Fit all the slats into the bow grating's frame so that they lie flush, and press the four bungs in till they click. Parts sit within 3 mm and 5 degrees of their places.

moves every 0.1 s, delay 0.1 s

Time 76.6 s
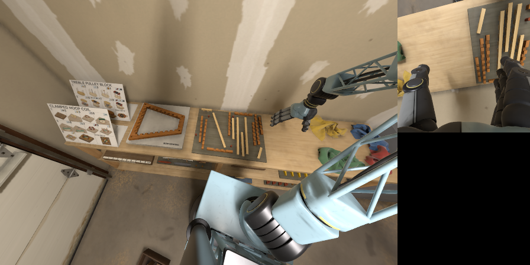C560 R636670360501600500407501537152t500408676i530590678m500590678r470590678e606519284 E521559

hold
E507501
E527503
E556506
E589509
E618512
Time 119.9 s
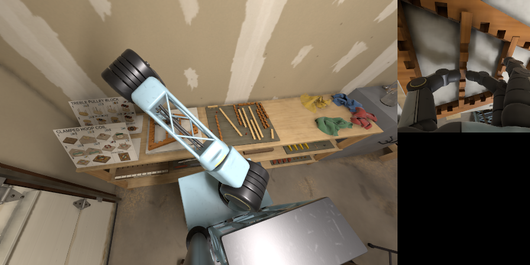C558 R434717407516599502598484512009t500482658i530596676m500514661r470598676e449562334 E484557

Ri500516491m500504500r500515491
Ri500518489r500516490
Ri500519488r500516489
R500495500i500514489r500513490
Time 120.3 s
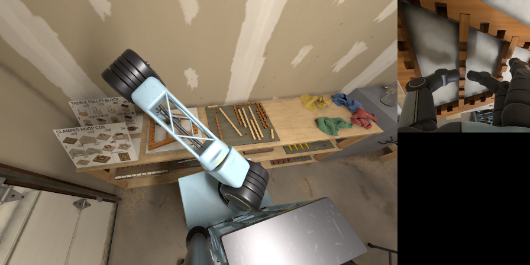C558 R434717407516599502598484512014t500480658i530609669m500518660r470609669e449562334 E484557

R500488500i500510492r500511492
R507481500r500507494
R519476500i500505496
R535477501500500501500r500501499
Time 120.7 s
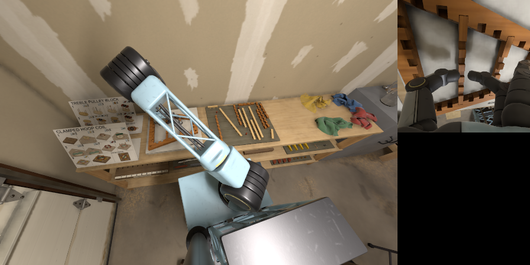C558 R435713407516599502598484512015t500480658i530620661m500518660r470624658e450559333 E484557

R551484501i500505496r500504496
R561492502i500502498
R564494502499500501500
R564495502i500501499r500503497
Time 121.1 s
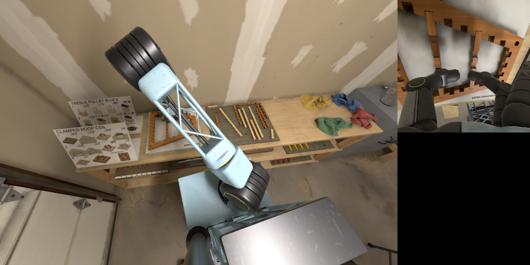C558 R457706407515599503598485512015t500480658i530624658m500518660r470622660e464547336 E484557

R565495502500501501500
R565497501
R564497501
R564499502499500501500r500503497
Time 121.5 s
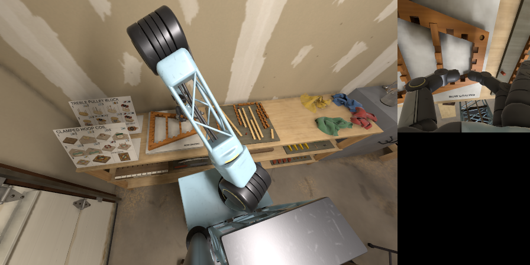C558 R484705407513599502598487511015t500480658i530623658m500518660r470621660e479540342 E484557

R565501502
R565503502500501501500
R564504501r500503497
R563506501
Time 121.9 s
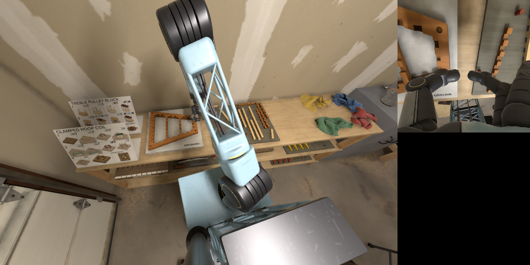C558 R508705408511599502599488511015t500480658i530623658m500518660r470620661e491537348 E484557

R562507502500500501500
R554511501r500503497
R542515501
R526521501500501500500r500503497
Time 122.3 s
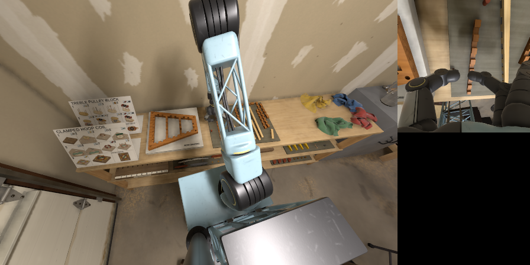C558 R533708408510599502599490511015t500480658i530623658m500518660r470619662e509537356 E484557

R515525501r500507494
R507523500
R503517499
R499510499
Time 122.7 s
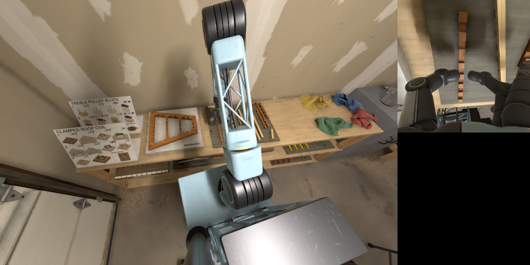C558 R541718408510599501599490510015t500480658i530623658m500518660r470621660e515543364 E484557

R499504500
hold
hold
hold
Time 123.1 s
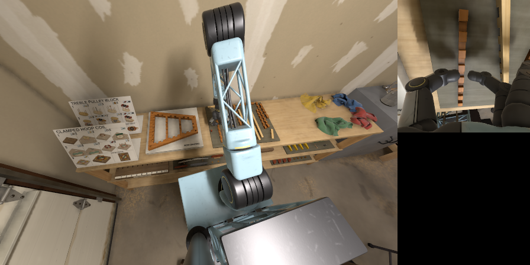C558 R541720408510599502599490510015t500480658i530623658m500518660r470625657e515545366 E484557

hold
hold
R500500499
R499500499
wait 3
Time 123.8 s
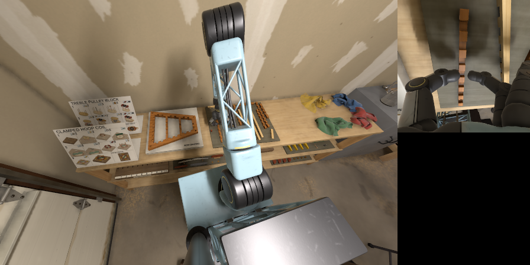C558 R540720408510599502599490510015t500480658i530623658m500518660r470625657e515545366 E484557

R500504500
R499508499499500500500
R499511499
R499511499
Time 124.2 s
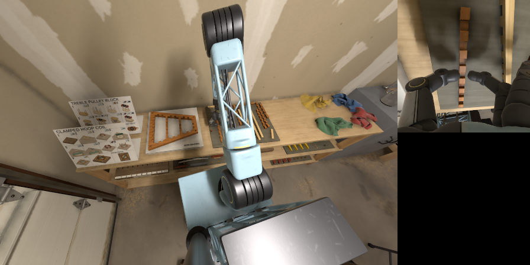C558 R540722408510599501599490510015t500480658i530623658m500518660r470625657e515546367 E484557

R499508499500499500500
R500505500
R500503500
hold
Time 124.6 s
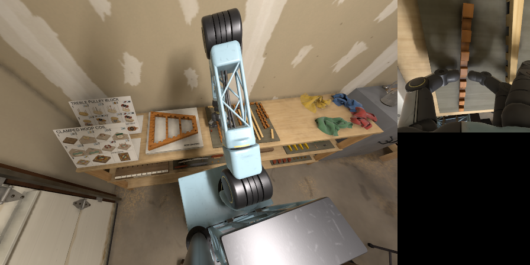C558 R540726408510599501599490511015t500480658i530623658m500518660r470625657e515549369 E484557

hold
Rt500502500i500501499m500498500
Rt500505500m500494500
hold
Rt500504500m500494499
Rt500499500m500498499
